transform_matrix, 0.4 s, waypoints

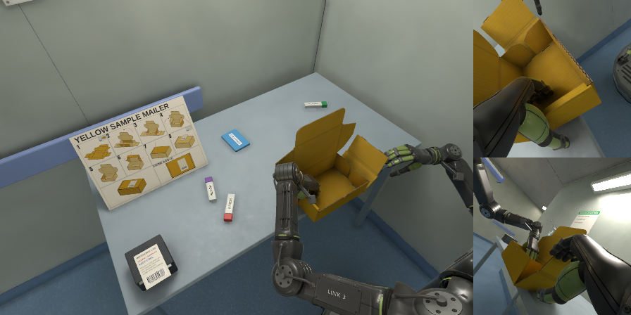R 413 -198 872, 30 80 -53, 18 49 85, 68, tips 15 5 124, 21 88 126, 4 88 125, -12 89 121, -27 90 109. L 504 111 800, 0 7 -100, -2 100 7, 83, tips 15 3 124, 21 -95 126, 4 -94 124, -13 -91 122, -28 -92 108. Base. Camera 123 568 1687, 59 -30 -75, -50 -87 -5
right matrix: -0.936 0.183 0.300 0.413 0.351 0.492 0.797 -0.198 -0.002 0.851 -0.525 0.872; gripper: 0.068; thumb: 0.015 0.005 0.124; index: 0.021 0.088 0.126; middle: 0.004 0.088 0.125; ring: -0.012 0.089 0.121; little: -0.027 0.090 0.109
left matrix: -1.000 -0.016 -0.003 0.504 -0.016 0.997 0.074 0.111 0.002 0.074 -0.997 0.800; gripper: 0.083; thumb: 0.015 0.003 0.124; index: 0.021 -0.095 0.126; middle: 0.004 -0.094 0.124; ring: -0.013 -0.091 0.122; little: -0.028 -0.092 0.108
base: 0.000 0.000 0.000

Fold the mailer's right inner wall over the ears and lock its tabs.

right matrix: -0.969 0.138 0.207 0.415 0.249 0.555 0.794 -0.189 -0.005 0.821 -0.571 0.878; gripper: 0.067; thumb: 0.015 0.006 0.125; index: 0.021 0.087 0.126; ring: -0.012 0.088 0.122; little: -0.028 0.090 0.109
left matrix: -1.000 -0.017 -0.009 0.502 -0.018 0.994 0.104 0.113 0.007 0.104 -0.995 0.789; gripper: 0.082; thumb: 0.015 0.002 0.125; index: 0.021 -0.096 0.125; middle: 0.004 -0.095 0.125
base: 0.000 0.000 -0.001
